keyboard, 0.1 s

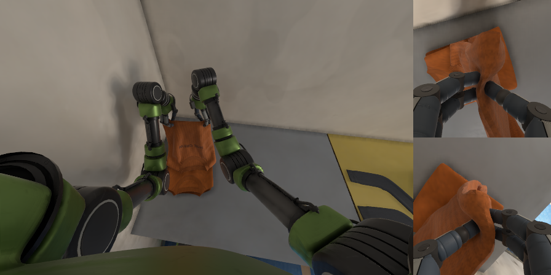R -11 562 466, 21 94 -28, 65 -35 -67, 4, tips 0 -9 141, 12 12 144, -12 12 145. L -175 557 465, -3 100 -3, 45 3 89, 2, tips 0 10 142, 12 -10 144, -12 -9 144. Base. Head 8 56. Camera 879, 0 83 56, 100 0 0

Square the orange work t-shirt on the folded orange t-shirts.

R> r8 s5 i2 j1 x4 L> r8 s6 i2 l1 x2
